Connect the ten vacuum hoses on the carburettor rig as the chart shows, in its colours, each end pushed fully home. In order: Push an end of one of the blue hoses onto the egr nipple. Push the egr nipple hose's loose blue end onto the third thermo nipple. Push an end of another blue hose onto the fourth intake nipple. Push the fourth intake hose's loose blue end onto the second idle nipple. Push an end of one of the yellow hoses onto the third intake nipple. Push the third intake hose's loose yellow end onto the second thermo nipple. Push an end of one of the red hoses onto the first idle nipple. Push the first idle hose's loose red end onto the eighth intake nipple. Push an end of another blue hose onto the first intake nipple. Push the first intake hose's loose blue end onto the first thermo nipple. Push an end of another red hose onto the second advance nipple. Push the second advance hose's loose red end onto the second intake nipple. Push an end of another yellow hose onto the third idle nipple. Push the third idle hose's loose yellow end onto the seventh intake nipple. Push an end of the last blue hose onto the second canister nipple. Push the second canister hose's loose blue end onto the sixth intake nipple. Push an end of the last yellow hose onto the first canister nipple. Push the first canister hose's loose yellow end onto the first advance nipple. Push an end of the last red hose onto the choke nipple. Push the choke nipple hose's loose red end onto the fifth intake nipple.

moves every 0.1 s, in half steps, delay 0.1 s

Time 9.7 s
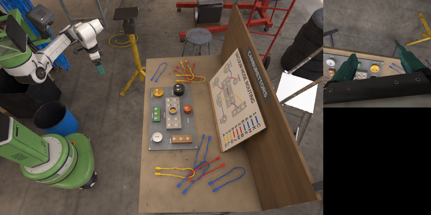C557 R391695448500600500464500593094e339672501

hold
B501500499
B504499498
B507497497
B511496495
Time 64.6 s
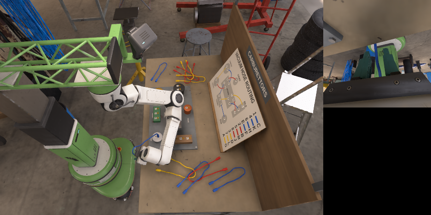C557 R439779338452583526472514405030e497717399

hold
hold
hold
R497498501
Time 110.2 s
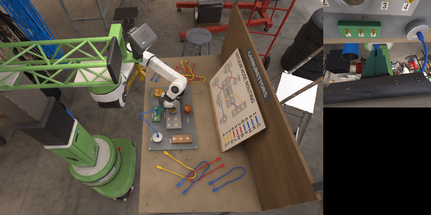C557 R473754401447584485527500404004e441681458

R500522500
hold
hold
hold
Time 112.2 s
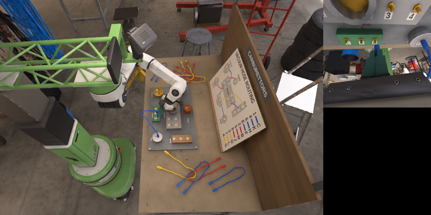C557 R473759402447584485527500404004e441685457

hold
hold
hold
hold
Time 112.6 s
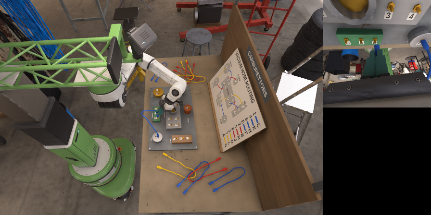C557 R473759402447584485527500404004e441685457

hold
hold
hold
hold
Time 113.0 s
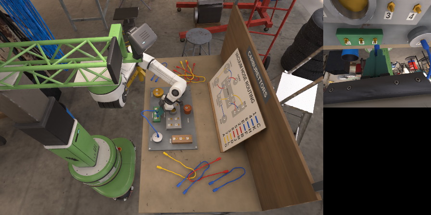C557 R473759402447584485527500404004e441685457

hold
hold
hold
hold
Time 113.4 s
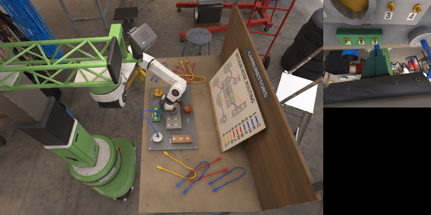C557 R473759402447584485527500404004e441685457

hold
hold
hold
hold
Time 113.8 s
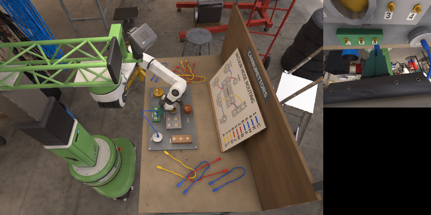C557 R473759402447584485527500404004e441685457

hold
hold
hold
hold
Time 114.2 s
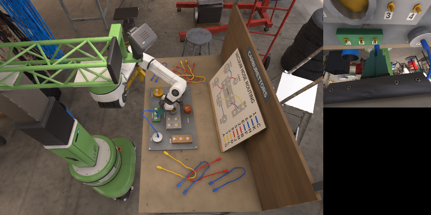C557 R473759402447584485527500404004e441685457

hold
hold
hold
R500498500502500489500
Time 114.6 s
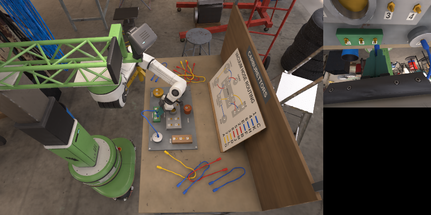C557 R473759402447584485527500404004e441685457

R502498501505500480500
R502502501505500484500
R502506501
R500510500
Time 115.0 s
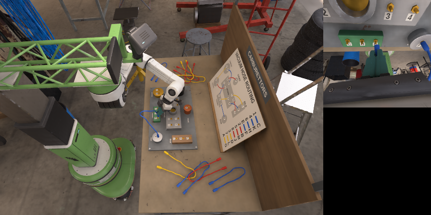C557 R473760402455589488527500404004e438683458

R500512500
R500512500
R500510500
R500506500
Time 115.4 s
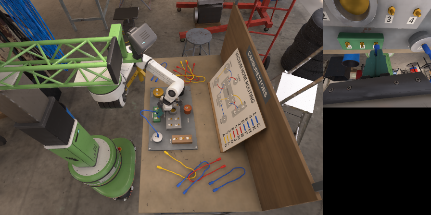C557 R473762402455589488527500404004e438685458

hold
hold
R500508500
R500510500
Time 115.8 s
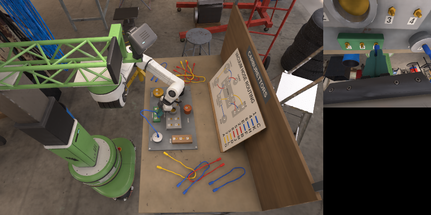C557 R473762402455588488527500404004e438685458

hold
hold
R500500500500500500500
hold
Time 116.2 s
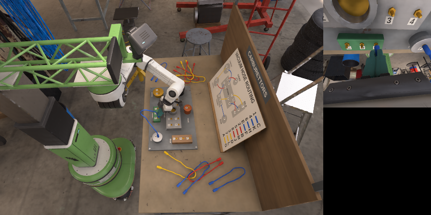C557 R473762402455588488526500404004e438685458

hold
hold
hold
R500500500500500500500
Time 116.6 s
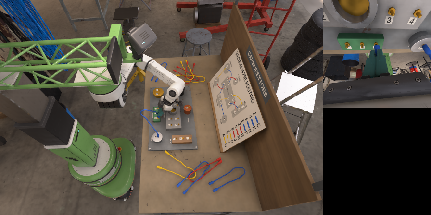C557 R473762402454588487527500404004e438685458

hold
hold
hold
R500500500
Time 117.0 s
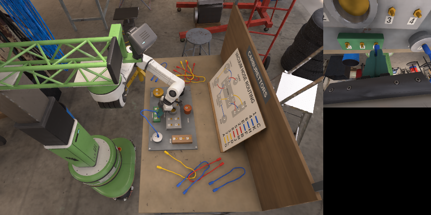C557 R473762402454588487527500404004e438685458

hold
hold
hold
R500500500500500500522
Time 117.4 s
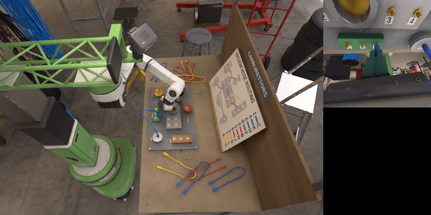C557 R473762402454588487527500404004e438685458

hold
hold
hold
hold
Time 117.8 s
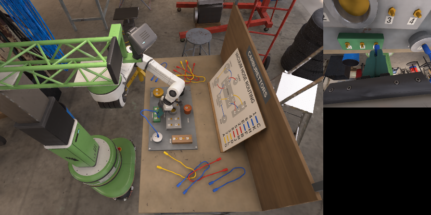C557 R473762402454588487527500404004e438685458

hold
hold
hold
hold
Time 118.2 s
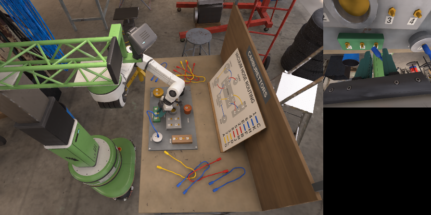C557 R473762402454588487527500404026e438685458

hold
hold
hold
hold
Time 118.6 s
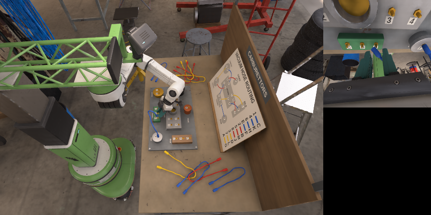C557 R473762402454588487527500404026e438685458

hold
hold
hold
hold
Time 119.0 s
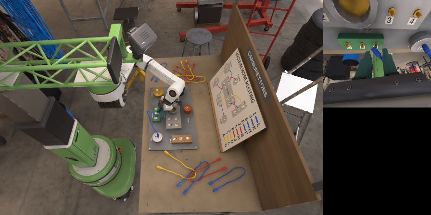C557 R473762402454588487527500404026e438685458

hold
hold
hold
hold
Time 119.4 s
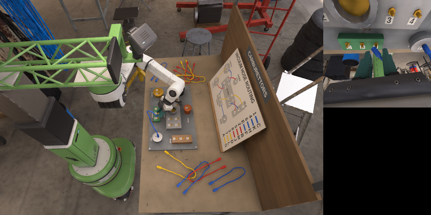C557 R473762402454588487527500404026e438685458

hold
hold
hold
hold
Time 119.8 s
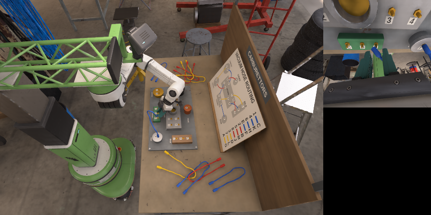C557 R473762402454588487527500404026e438685458

hold
hold
hold
hold
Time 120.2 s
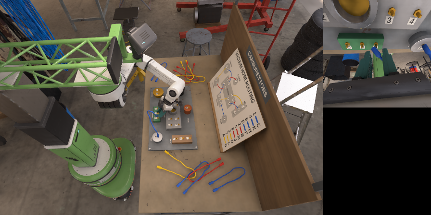C557 R473762402454588487527500404026e438685458

hold
hold
hold
hold
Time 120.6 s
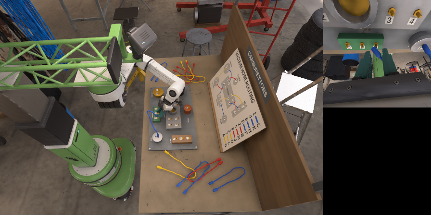C557 R473762402454588487527500404026e438685458

hold
hold
hold
hold
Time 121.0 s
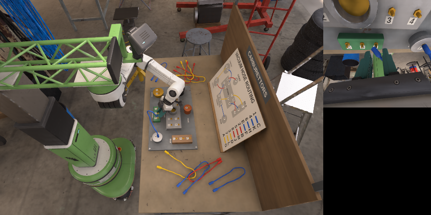C557 R473762402454588487527500404026e438685458

hold
hold
hold
hold
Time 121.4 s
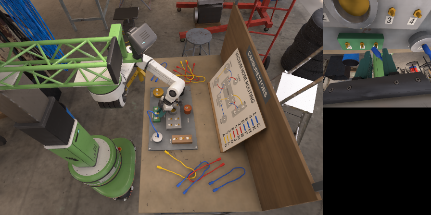C557 R473762402454588487527500404026e438685458

hold
hold
hold
hold
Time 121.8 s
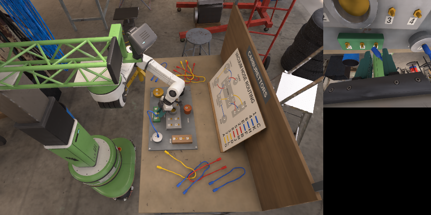C557 R473762402454588487527500404026e438685458

hold
hold
hold
hold
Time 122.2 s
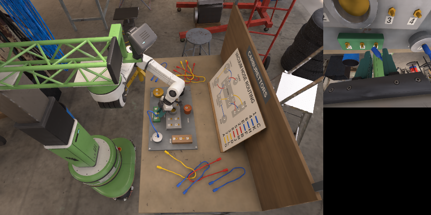C557 R473762402454588487527500404026e438685458

hold
hold
hold
hold
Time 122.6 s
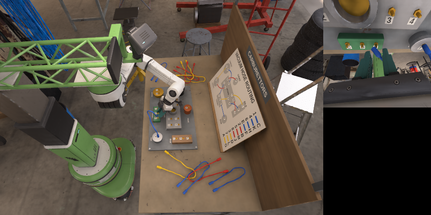C557 R473762402454588487527500404026e438685458

hold
hold
hold
hold
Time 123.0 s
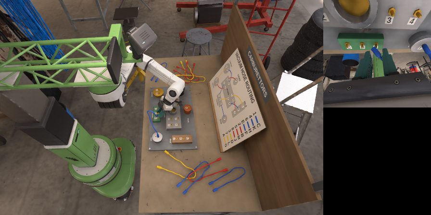C557 R473762402454588487527500404026e438685458

hold
hold
hold
hold
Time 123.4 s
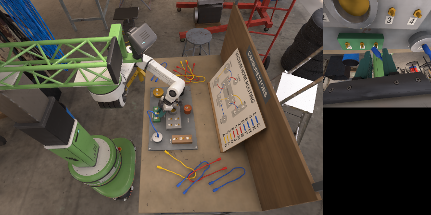C557 R473762402454588487527500404026e438685458

hold
hold
hold
hold
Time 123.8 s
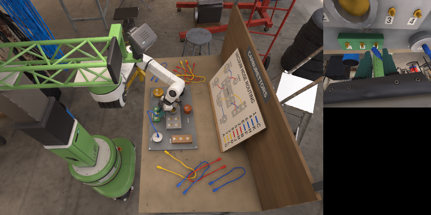C557 R473762402454588487527500404026e438685458

hold
hold
hold
hold
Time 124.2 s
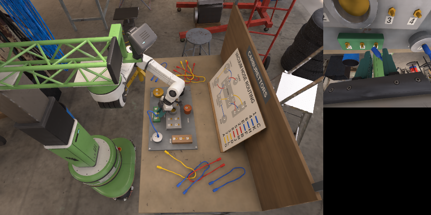C557 R473762402454588487527500404026e438685458

hold
hold
hold
hold
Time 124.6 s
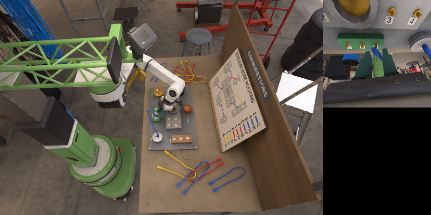C557 R473762402454588487527500404026e438685458

hold
hold
hold
R492514502500500496510
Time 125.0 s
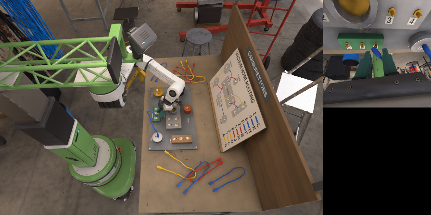C557 R473762402454588487527500404026e438685458

R485528505503500492500
R483528508503500492500
R486520508501502494500
R492512505500500496500
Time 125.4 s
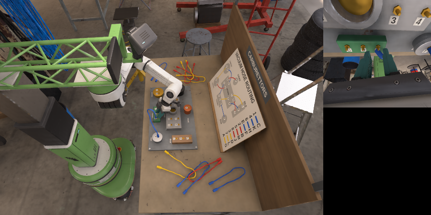C557 R471766403458590488526500404032e434686458

R497504501
hold
hold
hold
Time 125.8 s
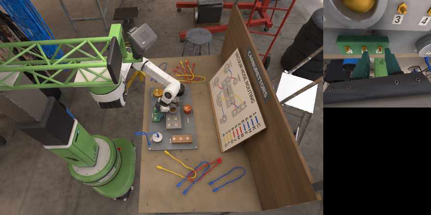C557 R470768404459591489526500404036e432687458

hold
hold
hold
R499500502
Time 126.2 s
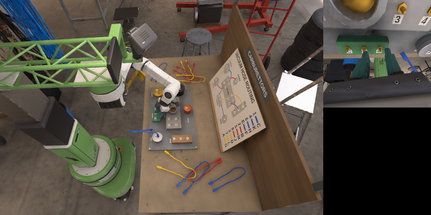C557 R470768404459591489526500404036e432687458

hold
hold
hold
hold
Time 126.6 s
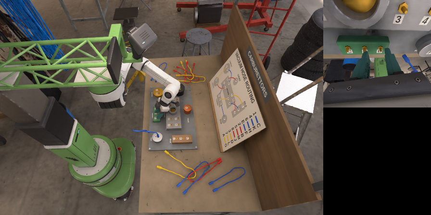C557 R470768404459591489526500404036e432687458

hold
hold
hold
hold
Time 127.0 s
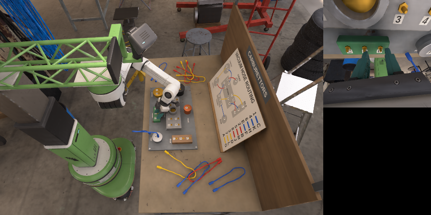C557 R470768404459591489526500404036e432687458

hold
hold
hold
hold
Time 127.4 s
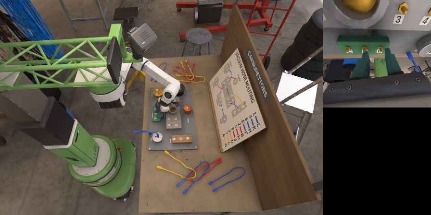C557 R470768404459591489526500404036e432687458

hold
hold
hold
hold
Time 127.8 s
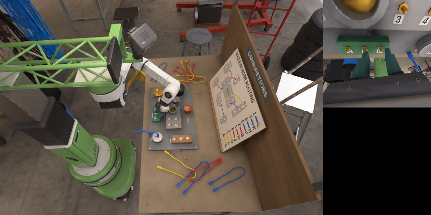C557 R470768404459591489526500404036e432687458

R500496500500500500490
R506480501
R511460502
R512438503
